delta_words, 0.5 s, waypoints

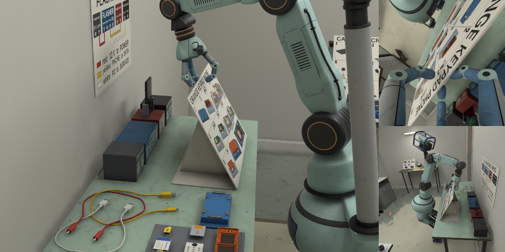R 47 423 1470, 33 94 -5, -93 34 15, 30, tips 0 -23 133, 20 11 133, -20 11 133. Base. Camera 1472, 1 36 93, 100 -2 0

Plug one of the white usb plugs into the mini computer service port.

R left 40 up 40 near 30 open 1t500500500i500500500m500501500 B500500500
